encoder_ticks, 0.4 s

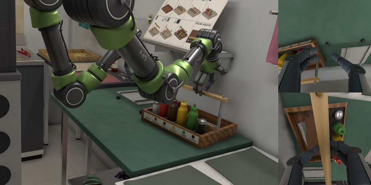R joints -21 44 76 0 -81 -167, 701 40 197, -7 13 -99, -98 -19 4, 23, tips 0 -20 145, 12 20 146, -12 20 146. L joints 3 11 128 -40 -108 -121, 517 311 192, 28 0 -96, 17 98 5, 36, tips 0 27 146, 12 -26 147, -12 -26 147. Torso joints 608. Base. Camera -209 -854 532, 53 80 -28, 84 -53 10
1808,2548,2907,2045,1127,153,23,0,-20,145,12,20,146,-12,20,146,2084,2173,3506,1591,824,671,36,0,27,146,12,-26,147,-12,-26,147,608,0,0,2048

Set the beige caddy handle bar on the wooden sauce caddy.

1808,2547,2907,2045,1128,153,30,0,-24,145,12,24,146,-12,24,146,2084,2173,3508,1591,824,671,36,0,27,146,12,-26,147,-12,-26,147,608,0,0,2048
